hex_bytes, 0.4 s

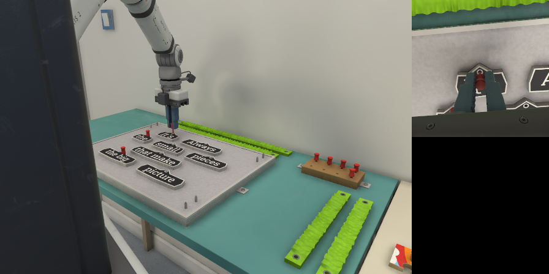R -112 321 948, 0 100 0, 77 0 -64, 12. Base. Camera 1183, 0 36 93, 100 0 0

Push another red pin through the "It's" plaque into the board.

8018028D7800800800FFF800800800
